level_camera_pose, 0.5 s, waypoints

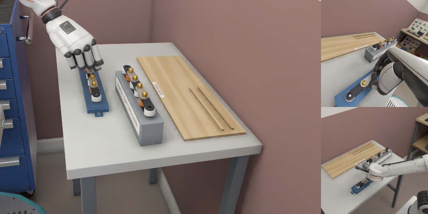R -194 486 1040, 24 95 22, 73 -2 -69, 0, tips 25 51 155, 26 81 157, 9 64 90, -15 61 80, -31 59 73. Base. Camera 1392, 4 51 86, 100 -8 0
R452621510524595522573498431000t500500500i500500500m500500500r500500500l500500500 B500500500

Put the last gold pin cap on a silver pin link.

R452623510t501505498i501495497l501500500
